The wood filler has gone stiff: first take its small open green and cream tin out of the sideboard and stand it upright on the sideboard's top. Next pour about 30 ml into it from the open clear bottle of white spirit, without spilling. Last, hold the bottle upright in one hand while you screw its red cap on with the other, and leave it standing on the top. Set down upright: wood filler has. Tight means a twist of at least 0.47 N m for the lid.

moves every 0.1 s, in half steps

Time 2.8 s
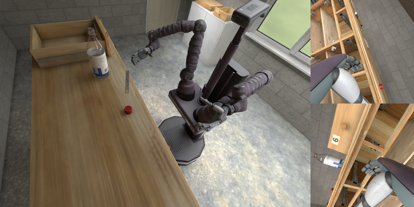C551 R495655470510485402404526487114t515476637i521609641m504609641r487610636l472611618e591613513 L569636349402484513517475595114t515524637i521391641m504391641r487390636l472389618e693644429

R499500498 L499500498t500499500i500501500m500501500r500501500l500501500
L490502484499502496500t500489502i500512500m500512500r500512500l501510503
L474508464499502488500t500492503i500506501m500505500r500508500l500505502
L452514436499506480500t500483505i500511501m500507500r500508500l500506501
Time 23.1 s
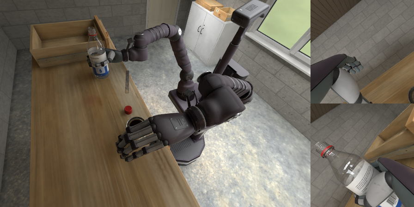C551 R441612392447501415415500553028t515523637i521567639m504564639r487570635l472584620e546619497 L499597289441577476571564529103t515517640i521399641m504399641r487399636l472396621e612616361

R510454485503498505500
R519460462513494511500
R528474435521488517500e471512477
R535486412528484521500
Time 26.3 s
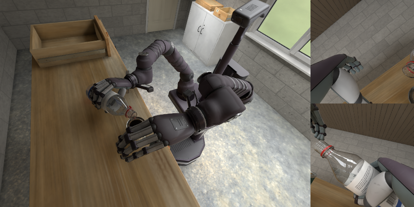C551 R463618332451546426454414477029t516521638i521567639m504564639r488569635l472583620e533628465 L500597289441577476571564529103t515517640i521399641m504399641r487399636l472396621e612616361

hold
hold
R503498505
hold
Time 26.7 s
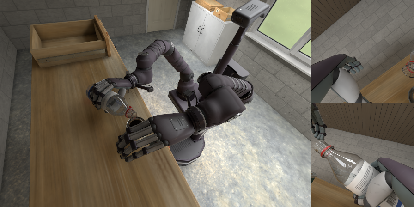C551 R463618332451546426454414477029t516521638i521567639m504564639r488569635l472583620e533628465 L500597289441577476571564529103t515517640i521399641m504399641r487399636l472396621e612616361

hold
hold
hold
Lt500502500i500498500m500499500r500509500l500502501
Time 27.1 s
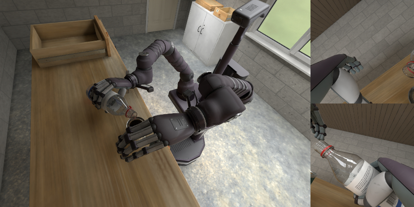C551 R463618333451546426454414477029t516521638i521567639m504564639r488569635l472583620e533628465 L500597289441577476571564529103t515517640i521399641m504399641r487399636l472396621e612616361

Lt500504499i501494500m501496500r501541490l498523503
Lt500506498i502493500m502493500r503561465l501561488
Lt500505498i502494500m502493500r504552441l505567457
Lr503524454l506539443
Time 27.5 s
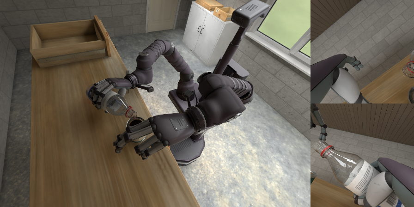C551 R463618333451546426454414477029t516521638i521567639m504564639r488569635l472583620e533628465 L500597289441577476571564529114t515523638i523392641m506393641r490463597l474460604e612616361

Lr501505479l504509462
Lr500501492l502498484
Lr500500494l501499495
Ll500499497
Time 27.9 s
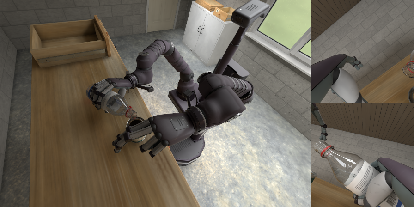C551 R463618333451546426454414477029t516521638i521567639m504564639r488569635l472583620e533628465 L500597289441577476571564529114t515524637i524390641m506391641r491468572l478469564e612616361

hold
Rr500496498l501499500
hold
hold
hold
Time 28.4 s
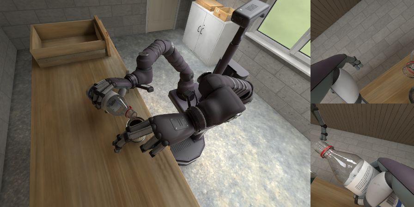C551 R463618333451546426454414477029t515521638i521567639m504564639r488569635l473583620e533628465 L500597289441577476571564529114t515524637i524390641m506391641r491468571l478468563e612616361

hold
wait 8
R502496508505500505500
R501496512508500508500
R501494512511500511500
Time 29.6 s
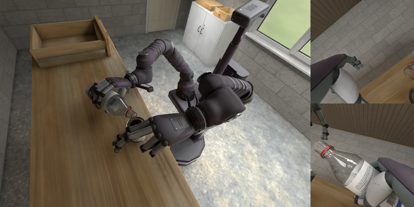C551 R463618333450547427456414475029t515521638i521567639m504564639r488569635l473583620e533628465 L500597289441577476571564529114t515524637i524390641m506391641r491468571l478468563e612616361

R501494510512500513500
R502494508510500514500
R502492506509500512500t502525494i499482496m500494499r500498500l500498500
R503490505508500508500
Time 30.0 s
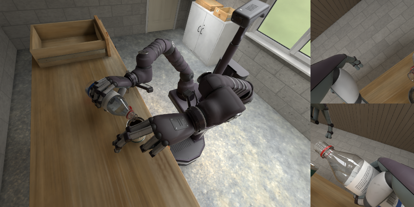C551 R463617334446547430463412470028t516522638i521567639m504563639r488569635l473583620e534627466 L500597289441577476571564529114t515524637i524390641m506391641r491468571l478468563e612616361

R502488506506500507500
hold
hold
hold
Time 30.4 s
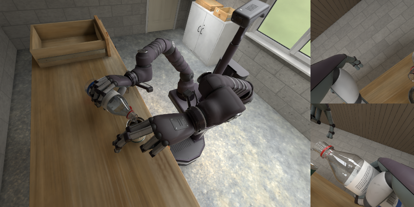C551 R462616334445547431465412468027t516522638i521567640m504562640r488570635l473583620e534627466 L500597289441577476571564529114t515524637i524390641m506391641r491468571l478468563e612616361

hold
hold
hold
hold
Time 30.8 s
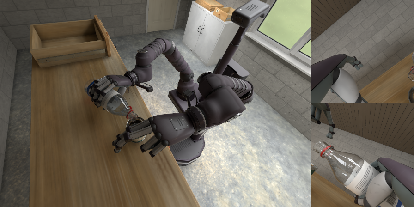C551 R462616334445547431465412468027t516522638i521567640m504562640r488570635l473583620e534627466 L500597289441577476571564529114t515524637i524390641m506391641r491468571l478468563e612616361

hold
hold
hold
hold
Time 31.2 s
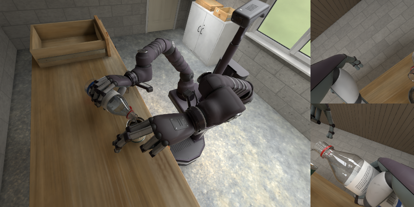C551 R462616334445547431465412468027t516522638i521567640m504562640r488570635l473583620e534627466 L500597289441577476571564529114t515524637i524390641m506391641r491468571l478468563e612616361

hold
hold
hold
hold
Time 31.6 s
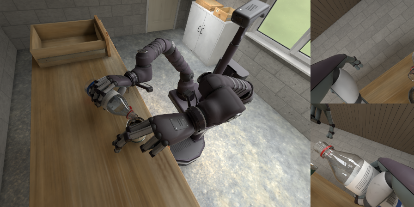C551 R462616334445547431465412468027t516522638i521567640m504562640r488570635l473583620e534627466 L500597289441577476571564529114t515524637i524390641m506391641r491468571l478468563e612616361

hold
hold
hold
hold
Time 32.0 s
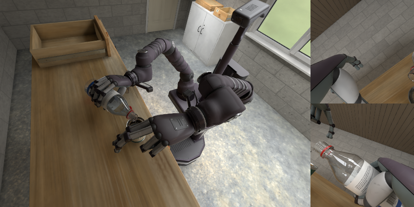C551 R462616334445547431465412468027t516522638i521567640m504562640r488570635l473583620e534627466 L500597289441577476571564529114t515524637i524390641m506391641r491468571l478468563e612616361

hold
hold
hold
hold
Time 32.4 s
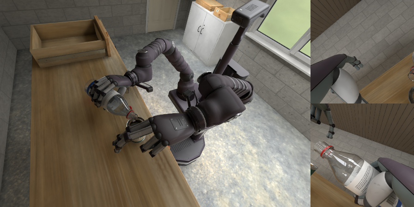C551 R462616334445547431465412468027t516522638i521567640m504562640r488570635l473583620e534627466 L500597289441577476571564529114t515524637i524390641m506391641r491468571l478468563e612616361

hold
hold
hold
hold
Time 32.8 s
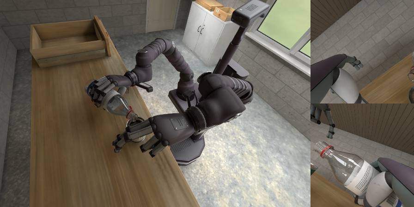C551 R462616334445547431465412468027t516522638i521567640m504562640r488570635l473583620e534627466 L500597289441577476571564529114t515524637i524390641m506391641r491468571l478468563e612616361

hold
hold
hold
hold
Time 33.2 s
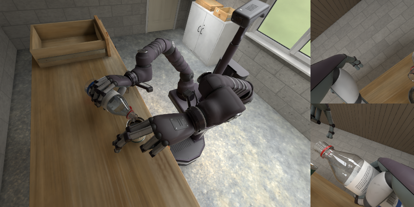C551 R462616334445547431465412468027t516522638i521567640m504562640r488570635l473583620e534627466 L500597289441577476571564529114t515524637i524390641m506391641r491468571l478468563e612616361

hold
hold
hold
hold
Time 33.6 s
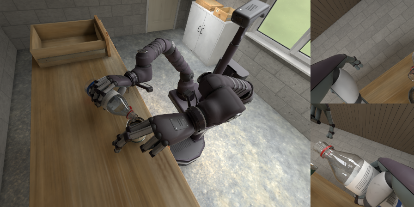C551 R462616334445547431465412468027t516522638i521567640m504562640r488570635l473583620e534627466 L500597289441577476571564529114t515524637i524390641m506391641r491468571l478468563e612616361

hold
hold
hold
hold
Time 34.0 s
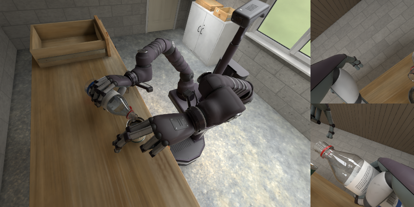C551 R462616334445547431465412468027t516522638i521567640m504562640r488570635l473583620e534627466 L500597289441577476571564529114t515524637i524390641m506391641r491468571l478468563e612616361

hold
hold
hold
hold
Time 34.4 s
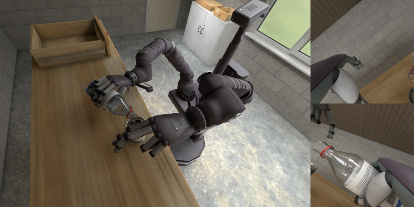C551 R462616334445547431465412468027t516522638i521567640m504562640r488570635l473583620e534627466 L500597289441577476571564529114t515524637i524390641m506391641r491468571l478468563e612616361

hold
hold
hold
hold
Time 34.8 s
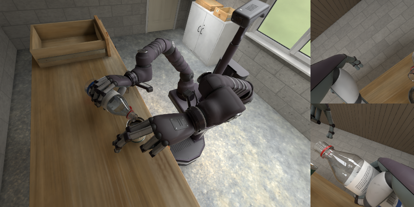C551 R462616334445547431465412468027t516522638i521567640m504562640r488570635l473583620e534627466 L500597289441577476571564529114t515524637i524390641m506391641r491468571l478468563e612616361

hold
R503496503502500501500
R503494503
hold
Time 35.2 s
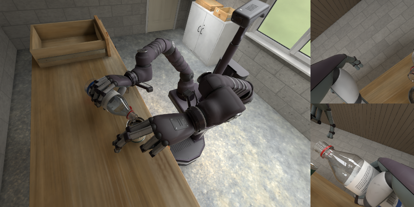C551 R462616334445547431465412468027t516522638i521567640m504562640r488570635l473583620e534627465 L500597289441577476571564529114t515524637i524390641m506391641r491468571l478468563e612616361

hold
hold
hold
hold
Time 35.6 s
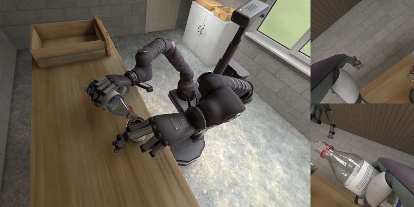C551 R462616334445547431465412468027t516522638i521567640m504562640r488570635l473583620e534627465 L500597289441577476571564529114t515524637i524390641m506391641r491468571l478468563e612616361

hold
hold
hold
hold
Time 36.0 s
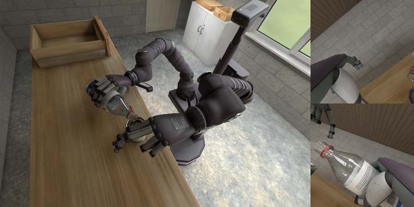C551 R462616334445547431465412468027t516522638i521567640m504562640r488570635l473583620e534627465 L500597289441577476571564529114t515524637i524390641m506391641r491468571l478468563e612616361

hold
hold
hold
hold
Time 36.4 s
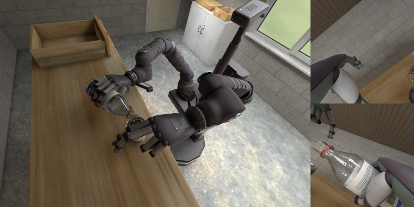C551 R462616334445547431465412468027t516522638i521567640m504562640r488570635l473583620e534627465 L500597289441577476571564529114t515524637i524390641m506391641r491468571l478468563e612616361

hold
hold
hold
hold
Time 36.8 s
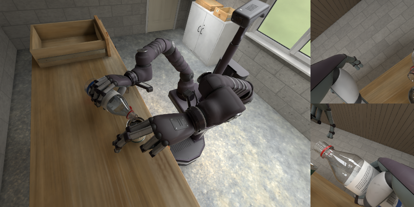C551 R462616334445547431465412468027t516522638i521567640m504562640r488570635l473583620e534627465 L500597289441577476571564529114t515524637i524390641m506391641r491468571l478468563e612616361

hold
hold
hold
hold
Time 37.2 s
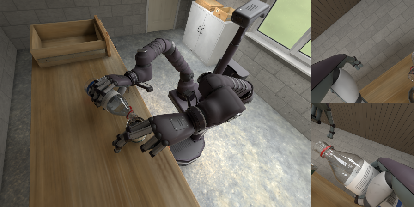C551 R462616334445547431465412468027t516522638i521567640m504562640r488570635l473583620e534627465 L500597289441577476571564529114t515524637i524390641m506391641r491468571l478468563e612616361

hold
hold
R503498505499500498500
R505504503494500493500
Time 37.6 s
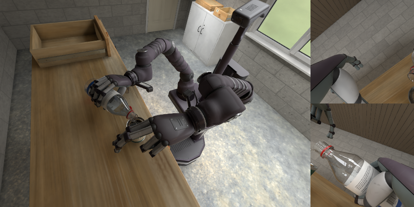C551 R462616334445547431465412468027t516522638i521567640m504562640r488570635l473583620e534627465 L500597289441577476571564529114t515524637i524390641m506391641r491468571l478468563e612616361

R505510503488500487500
R505510503485500481500
R507506502487500481500
R507500502491500488500
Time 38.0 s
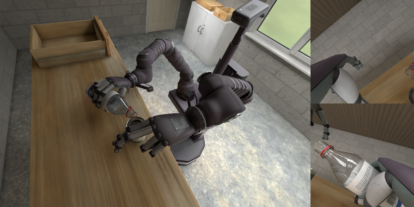C551 R463618334450547427456414475027t516522638i521567640m504562640r488570635l473583620e533627466 L500597289441577476571564529114t515524637i524390641m506391641r491468571l478468563e612616361

R505498503
hold
hold
hold
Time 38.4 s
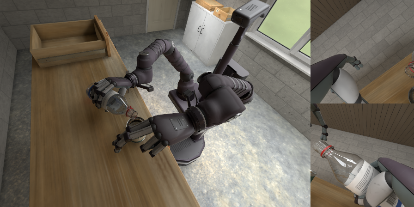C551 R463618334451546426455414476027t516522638i521567640m504562640r488570635l473583620e533627466 L500597289441577476571564529114t515524637i524390641m506391641r491468571l478468563e612616361

hold
hold
hold
hold
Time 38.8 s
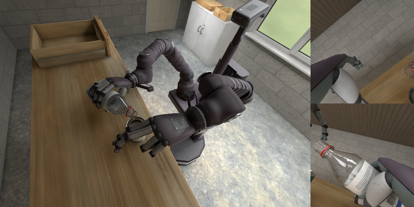C551 R463618334451546426455414476027t516522638i521567640m504562640r488570635l473583620e533627466 L500597289441577476571564529114t515524637i524390641m506391641r491468571l478468563e612616361

hold
hold
hold
hold
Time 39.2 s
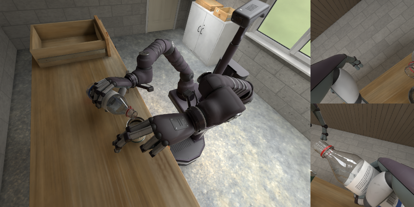C551 R463618334451546426455414476027t516522638i521567640m504562640r488570635l473583620e533627466 L500597289441577476571564529114t515524637i524390641m506391641r491468571l478468563e612616361

hold
hold
hold
hold
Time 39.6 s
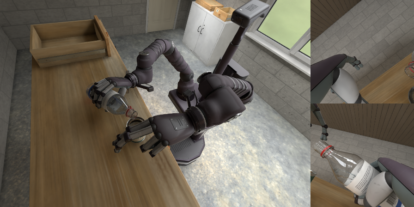C551 R463618334451546426455414476027t516522638i521567640m504562640r488570635l473583620e533627466 L500597289441577476571564529114t515524637i524390641m506391641r491468571l478468563e612616361

hold
hold
hold
hold
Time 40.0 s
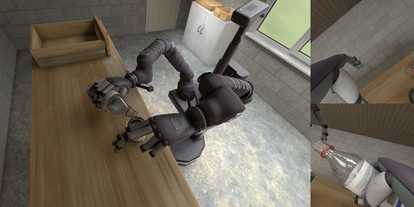C551 R463618334451546426455414476027t516522638i521567640m504562640r488570635l473583620e533627466 L500597289441577476571564529114t515524637i524390641m506391641r491468571l478468563e612616361

hold
hold
hold
hold
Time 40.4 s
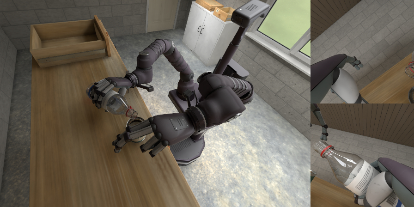C551 R463618334451546426455414476027t516522638i521567640m504562640r488570635l473583620e533627466 L500597289441577476571564529114t515524637i524390641m506391641r491468571l478468563e612616361

hold
hold
hold
hold
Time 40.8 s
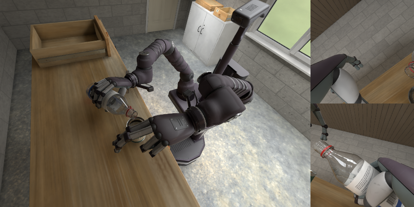C551 R463618334451546426455414476027t516522638i521567640m504562640r488570635l473583620e533627466 L500597289441577476571564529114t515524637i524390641m506391641r491468571l478468563e612616361

hold
hold
hold
hold
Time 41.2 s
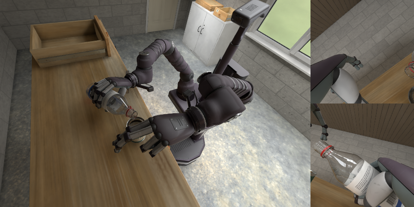C551 R463618334451546426455414476027t516522638i521567640m504562640r488570635l473583620e533627466 L500597289441577476571564529114t515524637i524390641m506391641r491468571l478468563e612616361

hold
hold
hold
hold
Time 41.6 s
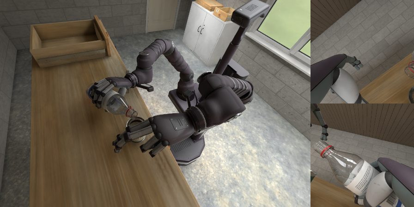C551 R463618334451546426455414476027t516522638i521567640m504562640r488570635l473583620e533627466 L500597289441577476571564529114t515524637i524390641m506391641r491468571l478468563e612616361

hold
hold
hold
hold
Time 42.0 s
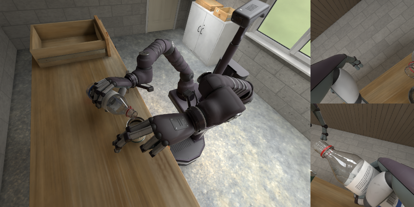C551 R463618334451546426455414476027t516522638i521567640m504562640r488570635l473583620e533627466 L500597289441577476571564529114t515524637i524390641m506391641r491468571l478468563e612616361

hold
hold
hold
hold
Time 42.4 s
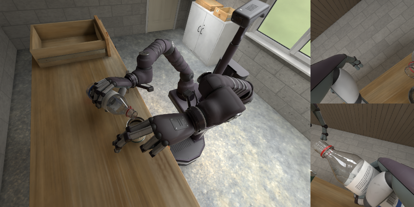C551 R463618334451546426455414476027t516522638i521567640m504562640r488570635l473583620e533627466 L500597289441577476571564529114t515524637i524390641m506391641r491468571l478468563e612616361

hold
hold
hold
hold
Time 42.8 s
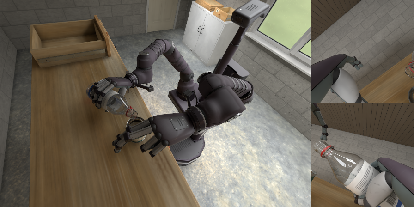C551 R463618334451546426455414476027t516522638i521567640m504562640r488570635l473583620e533627466 L500597289441577476571564529114t515524637i524390641m506391641r491468571l478468563e612616361

hold
hold
hold
hold
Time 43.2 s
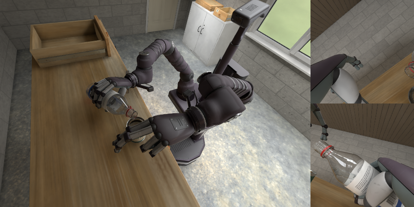C551 R463618334451546426455414476027t516522638i521567640m504562640r488570635l473583620e533627466 L500597289441577476571564529114t515524637i524390641m506391641r491468571l478468563e612616361

hold
hold
hold
hold
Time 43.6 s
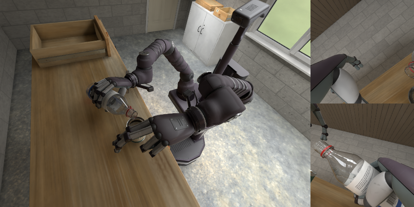C551 R463618334451546426455414476027t516522638i521567640m504562640r488570635l473583620e533627466 L500597289441577476571564529114t515524637i524390641m506391641r491468571l478468563e612616361

hold
hold
hold
hold
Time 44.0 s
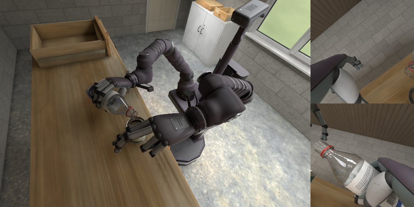C551 R463618334451546426455414476027t516522638i521567640m504562640r488570635l473583620e533627466 L500597289441577476571564529114t515524637i524390641m506391641r491468571l478468563e612616361

hold
hold
hold
hold
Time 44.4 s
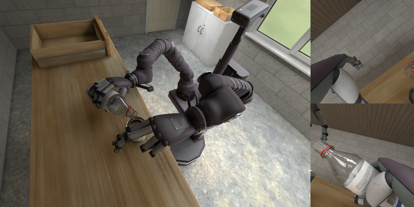C551 R463618334451546426455414476027t516522638i521567640m504562640r488570635l473583620e533627466 L500597289441577476571564529114t515524637i524390641m506391641r491468571l478468563e612616361

hold
hold
hold
hold
